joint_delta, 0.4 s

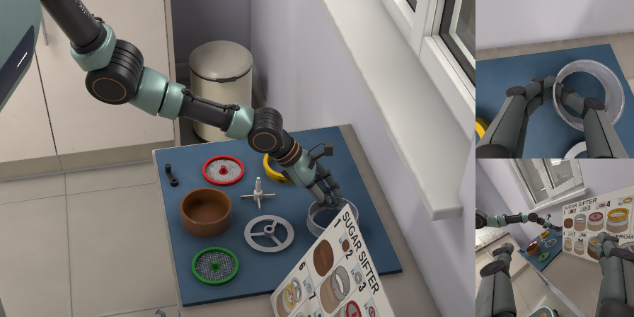R joints -5 24 77 115 -75 4, 451 -190 245, 34 94 -7, 88 -34 -34, 126, tips 0 -75 146, 12 74 147, -12 74 147. L joints 15 11 56 12 -32 92, 614 353 61, 63 7 -78, 15 -99 4, 0, tips 0 6 144, 12 -5 145, -12 -7 146. Torso joints 836. Camera 648 -853 1266, -14 72 -67, 98 19 0

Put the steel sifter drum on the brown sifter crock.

R501500498500499500500 L317574752669419348500t500478486i500517491m500520490
